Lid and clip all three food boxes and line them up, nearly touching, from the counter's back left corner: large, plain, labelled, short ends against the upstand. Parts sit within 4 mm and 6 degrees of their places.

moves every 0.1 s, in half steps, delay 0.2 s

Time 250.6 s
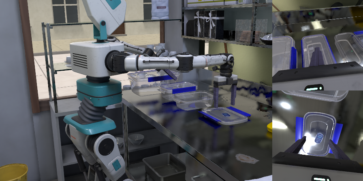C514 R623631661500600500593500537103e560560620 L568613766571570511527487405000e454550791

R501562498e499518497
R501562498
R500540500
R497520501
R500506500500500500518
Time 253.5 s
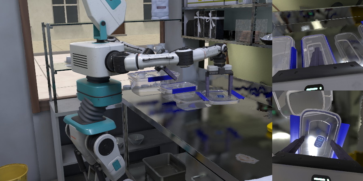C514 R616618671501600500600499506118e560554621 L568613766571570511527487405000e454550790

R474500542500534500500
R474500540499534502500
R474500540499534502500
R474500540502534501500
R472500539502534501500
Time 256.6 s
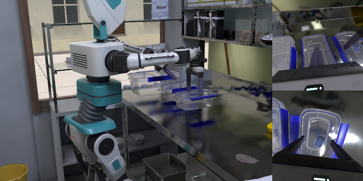C514 R590626713501600500538500408118e560556644 L568613766571570511527487405000e454550791

hold
R500498500
R500488500
R500478500500500500460
R500470500500500500460
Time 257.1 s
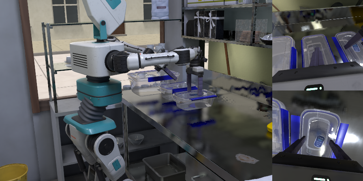C514 R590625713501600500538500408108e560556644 L568613766571570511527487405000e454550791

R500468500500500500460
R500478500500500500460
R500494500500500500460
R500500500499500502460
R500502500499500502465
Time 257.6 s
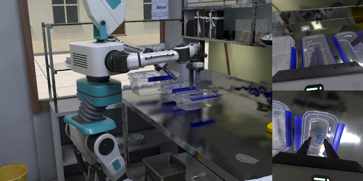C514 R590619713501600500538500408045e560553644 L568613766571570511527487405000e454550790

hold
hold
hold
hold
R509496480511498493500 L516506465500502500500
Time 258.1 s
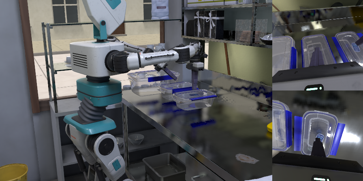C514 R590619713500600500538500408000e560553644 L568613766571570511527487405000e454550791

R518494459521498486500 L532510428
R523496449528498486500 L538510409500502500500
R521500450527498488500 L538510411e554506450
R519504454525498487500e486510394 L536512417498502499500e554504446
R518504458525498487500 L536510415
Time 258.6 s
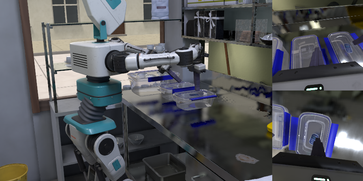C514 R594618704509598515540510409000e561554627 L574615751571570510526487404000e462552784

R511502472515498492500 L535510413498502499500
R505504491 L533514420
R501518503 L522524452499502497500
R500534500 L508532484
R501534498 L500532500
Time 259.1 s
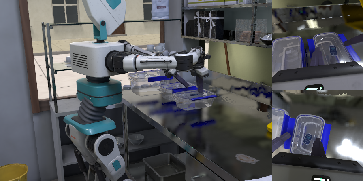C514 R597619697516594529543520412000e557557608 L584618729571570508524486404000e476555769

R500524500 L499524502e500508500
R500512500 L499514502
hold
hold
R504492487 L494492513
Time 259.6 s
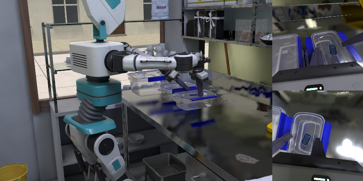C514 R597624697517594529543520412000e557559608 L584623729573568508524486404000e477559767

R511476472 L487476527501498504500
R518474459496500499500 L483472545503496503500
R518492453494502498500 L478490548503496503500
R513518466 L485518533
R506538487498500499500 L494538511e502514501
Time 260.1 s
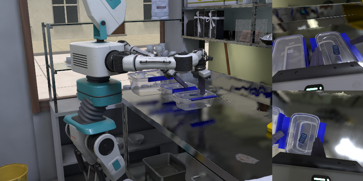C514 R599621690517595527542518411000e556558605 L581619735571570510526487404000e474556771

R502544501 L500544500e506520494
R498540506 L503538497e506520494
R495528509 L502530492
R496514513 L506514487
R492506516 L506508481500500500500
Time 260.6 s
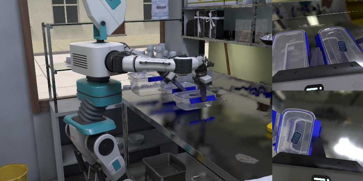C514 R600630688517595526542517411000e556561603 L580629738571570510526488404000e473560772

R491506520 L507508477
R491504520e504492508 L507506479
Re501494504 L503502491
hold
hold
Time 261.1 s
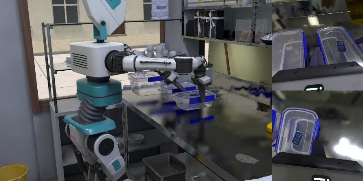C514 R600631690518595525542516410000e556560605 L581630735571570512527489404000e475561770

R498500506 L499500496
R499498502 L497498501
R501498498 L495496509
L492486516
L494448513
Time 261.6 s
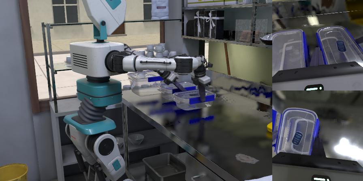C514 R600631690517595525542516411000e556560605 L581630736571570511527488404000e475561770

R499500502 L498416506e491446510
R492500516 L500436500
R485500533
R481500544
R482500541
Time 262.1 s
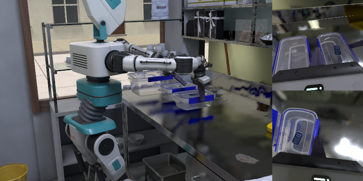C514 R598631692517595526542517411000e557560606 L580616738571570511526488404000e472553773

R490500524
hold
hold
L500500500
R501498498
R503496491
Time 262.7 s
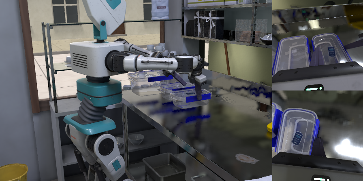C514 R596631699517595526542517411000e558561612 L580617738571570511526488404000e472553773

R507490485
R506478487
R503466491 L494498504500500500538
R501470496 L469486530501500504500
R500482500 L441472557499498508540
